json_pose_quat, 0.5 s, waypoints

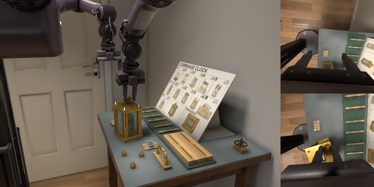R 380 42 153, 0 17 -98, 100 1 0, 26. L 330 230 222, 0 0 -100, 100 1 0, 91. Base. Camera 168 -739 411, 30 91 -28, 95 -32 0
{"right": {"position": [0.380, 0.042, 0.153], "rotation": [0.063, -0.701, -0.708, -0.060], "gripper": 0.026}, "left": {"position": [0.330, 0.230, 0.222], "rotation": [0.000, -0.704, -0.710, 0.002], "gripper": 0.091}, "base": [0.000, 0.000, 0.000]}

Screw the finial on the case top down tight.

{"right": {"position": [0.381, 0.049, 0.151], "rotation": [0.000, -0.706, -0.708, 0.001]}, "left": {"position": [0.330, 0.231, 0.222]}}
